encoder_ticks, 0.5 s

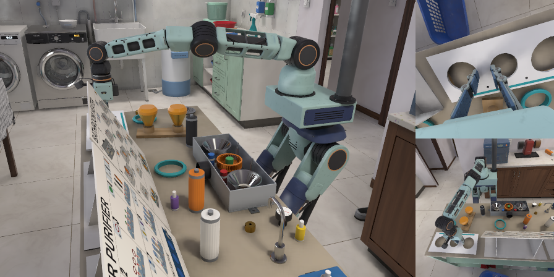R joints 1 77 -41 32 41 78 -20, 720 -135 854, 0 -1 -100, -2 -100 1, 33. Torso joints 353. Base. Camera 753 1117 1361, -29 -86 -41, -95 31 2
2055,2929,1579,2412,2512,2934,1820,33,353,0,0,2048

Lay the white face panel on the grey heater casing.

2051,2859,1578,2422,2488,2991,1820,20,353,0,0,2048
